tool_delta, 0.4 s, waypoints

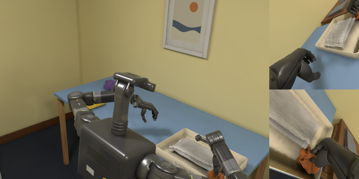R 449 888 1018, -8 95 -30, 74 26 62, 4, tips 14 32 125, 22 52 126, 1 51 126, -12 47 122, -27 49 109. L 121 799 1386, 17 98 3, -97 18 -19, 44, tips 15 -17 124, 21 -76 125, 4 -76 125, -13 -76 122, -28 -79 110. Base. Camera 1721, 1 40 92, 100 -3 0

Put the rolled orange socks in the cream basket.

R500493506493500500496t505536484i496479490m504489494r500501500l500501500 L500500500500500500501t500501500i500500500m500500500r500500500l500500500 B500500500
